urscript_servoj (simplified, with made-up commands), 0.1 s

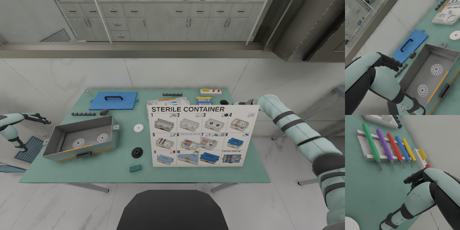R joints 38 55 -26 74 91 -63 -6, 579 -364 37, 0 0 -100, 86 50 0, 61, tips 13 -10 103, 13 89 104, 5 37 63. L joints -50 78 63 133 104 -74 44, 321 441 251, 0 0 -100, -100 0 0, 81, tips 13 10 103, 18 -89 104, 3 -90 105. Torso joints 241. Base. Head 0 44. Camera 140 0 580, 62 0 -78, 0 -100 0
right: servoj([0.6558, 0.9521, -0.4473, 1.2931, 1.5909, -1.0993, -0.1047])
right: rq_move(63)
right: set_thumb([0.013, -0.010, 0.103])
right: set_index([0.013, 0.089, 0.104])
right: set_middle([0.005, 0.037, 0.063])
left: servoj([-0.8660, 1.3558, 1.1074, 2.3140, 1.8080, -1.2849, 0.7643])
left: rq_move(0)
left: set_thumb([0.013, 0.010, 0.103])
left: set_index([0.018, -0.089, 0.104])
left: set_middle([0.003, -0.090, 0.105])
set_torso([0.241])
set_base([0.000, 0.000, 0.0000])
set_head([0.0014, 0.7688])

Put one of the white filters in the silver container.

right: servoj([0.6611, 0.9846, -0.4411, 1.3336, 1.6240, -1.1348, -0.0838])
right: rq_move(62)
right: set_middle([0.006, 0.036, 0.063])
left: servoj([-0.8662, 1.3548, 1.1080, 2.3146, 1.8083, -1.2853, 0.7639])
set_base([0.000, 0.000, 0.0001])
